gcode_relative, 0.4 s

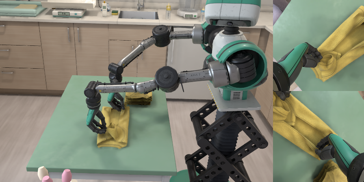R 516 -71 31, -61 1 -79, 79 7 -61, 0, tips 17 44 122, 20 58 126, 4 55 125, -12 50 122, -27 52 109. L 586 138 45, -66 2 -75, -75 14 65, 0, tips 14 -51 120, 23 -54 125, 4 -53 124, -12 -50 122, -28 -52 109. Base. Camera 439 1315 850, 0 -89 -46, -100 -2 3

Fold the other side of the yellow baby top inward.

T1 G91 G1 X3.0 Y-0.3 Z0.8 A-0.2 B-1.9 C0.0 S0.0
T1 M100 (thumb) -3.5 -25.9 11.8
T1 M100 (index) 0.8 16.5 6.4
T1 M100 (middle) -0.6 10.2 3.4
T1 M100 (ring) 0.0 6.1 0.0
T1 M100 (little) -0.2 5.5 0.0
T2 G91 G1 X-0.8 Y-1.3 Z-0.4 A-0.2 B-3.7 C-0.1 S0.0
T2 M100 (thumb) -2.8 26.9 11.7
T2 M100 (index) 1.5 -13.7 5.1
T2 M100 (middle) -1.0 -10.1 3.5
T2 M100 (ring) 0.0 -6.8 0.0
T2 M100 (little) -0.1 -8.2 0.0
